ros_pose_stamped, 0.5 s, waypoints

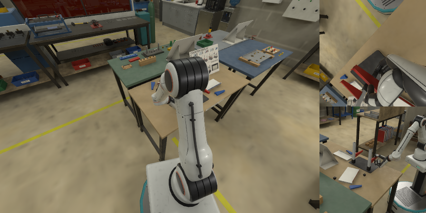R 613 -191 112, 52 -86 -2, -11 -4 -99, 14, tips 26 41 155, 26 88 156, 9 64 89, -14 61 80, -31 59 72. Base. Head -11 49. Camera 18 141 756, 64 -13 -76, -20 -98 0
pose: {position: {x: 0.6129, y: -0.1911, z: 0.1125}, orientation: {x: -0.232, y: 0.676, z: -0.684, w: 0.147}}
gripper: {position: 0.0140}
thumb: {thumb_x: 0.0255, thumb_y: 0.0406, thumb_z: 0.1545}
index: {index_x: 0.0256, index_y: 0.0877, index_z: 0.1564}
middle: {middle_x: 0.0091, middle_y: 0.0641, middle_z: 0.0891}
ring: {ring_x: -0.0144, ring_y: 0.0613, ring_z: 0.0797}
little: {little_x: -0.0314, little_y: 0.0592, little_z: 0.0724}
base: {forward: 0.0000, left: 0.0000, turn_left: 0.000}
head: {pan: -0.198, tilt: 0.860}

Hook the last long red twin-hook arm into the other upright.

pose: {position: {x: 0.6165, y: -0.1894, z: 0.1115}, orientation: {x: -0.236, y: 0.671, z: -0.687, w: 0.149}}
gripper: {position: 0.0000}
thumb: {thumb_x: 0.0273, thumb_y: 0.0548, thumb_z: 0.1493}
index: {index_x: 0.0278, index_y: 0.0737, index_z: 0.1503}
middle: {middle_x: 0.0092, middle_y: 0.0638, middle_z: 0.0892}
ring: {ring_x: -0.0145, ring_y: 0.0613, ring_z: 0.0796}
little: {little_x: -0.0308, little_y: 0.0591, little_z: 0.0723}
